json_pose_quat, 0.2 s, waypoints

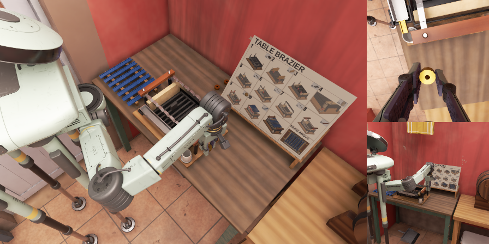R 561 -284 184, 0 -1 -100, 100 8 0, 26. Base. Camera 281 -621 1022, 25 48 -84, 89 -46 0
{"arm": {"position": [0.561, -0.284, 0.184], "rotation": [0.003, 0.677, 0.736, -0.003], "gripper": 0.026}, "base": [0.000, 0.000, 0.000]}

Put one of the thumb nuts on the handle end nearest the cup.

{"arm": {"position": [0.555, -0.239, 0.211], "rotation": [-0.001, 0.627, 0.779, 0.000], "gripper": 0.021}}
